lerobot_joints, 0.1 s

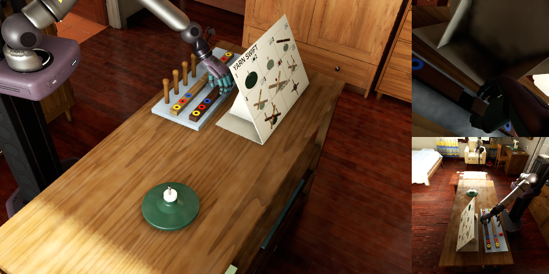R joints -54 66 -33 76 -2 20 60, 627 302 43, 0 0 -100, 98 -22 0, 40, tips 15 19 125, 21 75 125, 4 74 126, -12 75 122, -27 77 110. Torso joints 698. Camera 929 -912 979, -20 69 -69, 96 29 2
{"j1.pos": -54.3, "j2.pos": 66.0, "j3.pos": -33.2, "j4.pos": 75.6, "j5.pos": -1.9, "j6.pos": 20.3, "j7.pos": 59.6, "grip.pos": 42, "thumb_x.pos": 14.8, "thumb_y.pos": 19.2, "thumb_z.pos": 124.5, "index_x.pos": 21.1, "index_y.pos": 74.6, "index_z.pos": 124.9, "middle_x.pos": 4.1, "middle_y.pos": 74.0, "middle_z.pos": 125.6, "ring_x.pos": -12.4, "ring_y.pos": 75.2, "ring_z.pos": 121.6, "little_x.pos": -27.1, "little_y.pos": 77.2, "little_z.pos": 109.6, "t1.pos": 697.6}

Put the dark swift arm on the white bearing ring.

{"j1.pos": -54.2, "j2.pos": 67.2, "j3.pos": -33.2, "j4.pos": 75.4, "j5.pos": -1.7, "j6.pos": 19.5, "j7.pos": 60.0, "grip.pos": 42, "thumb_x.pos": 14.8, "thumb_y.pos": 19.1, "thumb_z.pos": 124.7, "index_x.pos": 21.1, "index_y.pos": 74.7, "index_z.pos": 124.9, "middle_x.pos": 4.1, "middle_y.pos": 73.4, "middle_z.pos": 125.1, "ring_x.pos": -12.4, "ring_y.pos": 75.2, "ring_z.pos": 121.5, "little_x.pos": -27.0, "little_y.pos": 77.2, "little_z.pos": 109.6, "t1.pos": 697.6}
